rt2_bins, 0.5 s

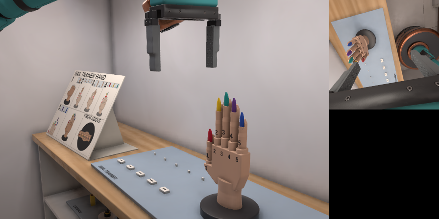R 554 -117 333, 0 0 -100, -84 -54 0, 110. Camera 525 -694 363, -1 98 -19, 100 1 -2

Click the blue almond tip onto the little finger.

1 128 128 128 128 128 128 0
